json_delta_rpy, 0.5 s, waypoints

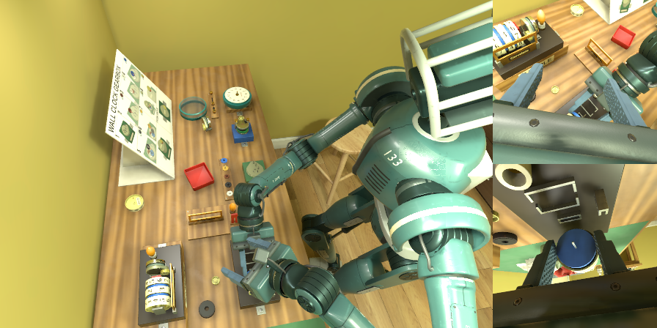R 418 225 69, -14 66 -74, -98 -22 -1, 49. L 459 256 227, 66 -48 -57, -59 -81 0, 80. Base. Camera 450 525 912, 1 -62 -79, -100 -4 2

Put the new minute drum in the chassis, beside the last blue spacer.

{"right": {"position": {"x": 0.0, "y": -0.2, "z": 0.0}, "grip": 0.54}}
